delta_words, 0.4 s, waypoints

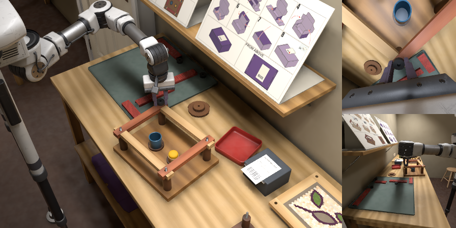R -87 1081 1157, 0 100 1, -99 0 -13, 29. Base. Camera 2018, -3 70 71, 100 4 0

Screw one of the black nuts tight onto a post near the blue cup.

R up 1 near 2 cw 53 tipleft 1 close 13 B499500500
